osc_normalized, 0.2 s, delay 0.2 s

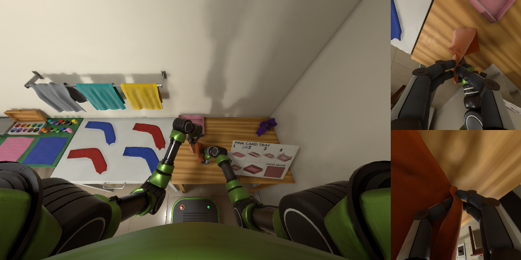R 439 -58 60, -15 23 -96, -84 -54 0, 0, tips 0 -4 141, 12 8 144, -12 7 144. L 501 0 267, 0 0 -100, 50 -87 0, 0, tips 0 8 142, 12 -8 144, -12 -9 145. Base. Head 0 57. Camera 103 0 1019, 54 0 -84, 0 -100 0

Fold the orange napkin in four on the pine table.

[-0.024, -0.013, 0.025, -0.014, -0.012, 0.014, 1.00, 0.000, 0.006, -0.004, 0.000, 0.000, 0.000, 0.000, 0.000, 0.000, -0.023, 0.024, 0.007, 0.000, 0.000, 0.000, 1.00, 0.000, 0.000, 0.000, 0.000, 0.000, 0.000, 0.000, 0.000, 0.000, 0.000, 0.000, 0.000, 0.000, 0.000]
